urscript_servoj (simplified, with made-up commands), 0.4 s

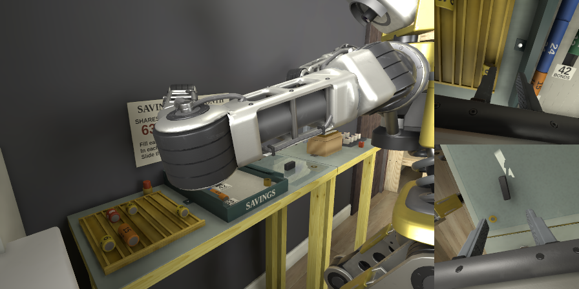R joints 110 41 -109 126 -81 76 -3, 336 -127 914, 0 0 -100, 100 -10 0, 61. L joints 56 68 -54 113 78 -94 33, 409 322 886, 8 -2 -100, -11 -99 1, 33. Torso joints 361. Base. Camera -47 671 1125, 68 -69 -25, -72 -69 -5
right: servoj([1.9133, 0.7094, -1.9102, 2.1962, -1.4174, 1.3305, -0.0501])
right: rq_move(114)
left: servoj([0.9811, 1.1912, -0.9393, 1.9662, 1.3684, -1.6468, 0.5796])
left: rq_move(178)
set_torso([0.361])
set_base([0.000, 0.000, 0.0000])

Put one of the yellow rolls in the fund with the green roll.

left: servoj([0.8980, 1.3212, -0.9361, 1.9742, 1.3881, -1.5357, 0.4878])
left: rq_move(171)
set_base([0.000, 0.000, -0.0001])
